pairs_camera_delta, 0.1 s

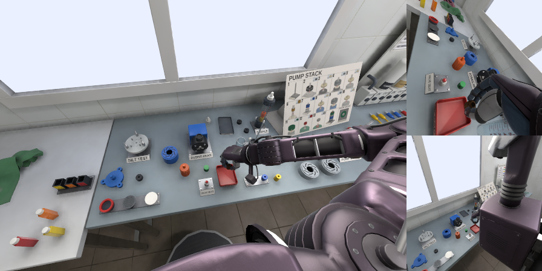R 96 114 573, 0 62 79, -79 -48 38, 13, tips 13 25 104, 20 49 105, 5 52 105, -9 35 48, -18 35 43. Base. Head -18 52. Camera 619, 0 -62 -79

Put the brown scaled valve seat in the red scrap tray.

position x=+1 y=+20 z=+24 rotation rx=+0.0 ry=+1.2 rz=+1.6 grip=-13 thumb thumb_x=+0 thumb_y=+8 thumb_z=-2 index index_x=-1 index_y=-4 index_z=-2 middle middle_x=+1 middle_y=-4 middle_z=-2 ring ring_x=+0 ring_y=+0 ring_z=+0 little little_x=+0 little_y=+0 little_z=+0 | base forward=+0 left=+0 turn_left=+0.0 | head pan=+0.1 tilt=-0.1
